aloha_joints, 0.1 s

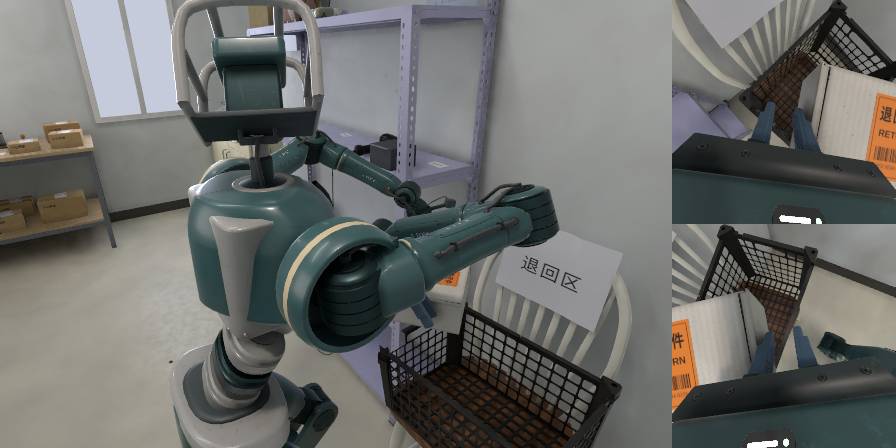R joints 100 10 -112 122 -100 100 165, 339 -91 863, 31 -45 -84, -81 -59 2, 26. L joints 103 32 -120 93 -82 33 3, 558 74 866, 33 -44 -84, -80 -59 0, 26. Torso joints 333. Base. Camera -205 -619 1406, 47 79 -40, 85 -53 -3
[1.793, 0.565, -2.103, 1.620, -1.424, 0.583, 0.056, 0.24, 1.744, 0.167, -1.959, 2.129, -1.740, 1.740, 2.886, 0.24, 0.333, 0.000, 0.000, 0.000]

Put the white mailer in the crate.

[1.797, 0.562, -2.106, 1.638, -1.431, 0.577, 0.074, 0.27, 1.747, 0.163, -1.953, 2.115, -1.744, 1.739, 2.880, 0.27, 0.333, 0.018, -0.022, 0.002]
